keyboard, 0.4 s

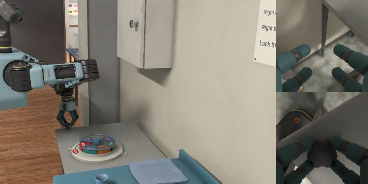R -363 604 1561, 0 100 0, 98 0 -18, 19, tips 19 -18 130, 19 18 130, -19 18 130, -19 -18 131. L -411 496 1799, 74 64 -21, -27 0 -96, 29, tips 19 23 131, 19 -23 131, -19 -22 131, -19 22 131. Base. Camera 1490, 1 26 97, 100 -3 0

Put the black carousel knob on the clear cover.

R> d34 r70 s45 q16 x15 thumb 0 1 0 index 0 -2 0 middle 0 -3 0 ring 0 3 0 L> x1
